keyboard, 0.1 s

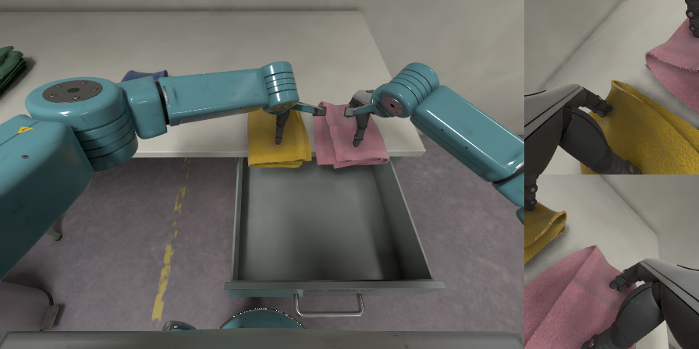R 239 466 449, 0 100 0, 6 0 100, 90, tips 16 -5 124, 21 97 126, 5 103 125. L 41 466 457, 0 100 0, -1 0 -100, 93, tips 15 5 124, 21 -103 125, 4 -103 125. Base. Head 0 57. Camera 1293, 0 84 54, 100 0 0

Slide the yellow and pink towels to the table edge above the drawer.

R> r6 i1 x4 L> r6 s1 i1 x4 index 0 1 0
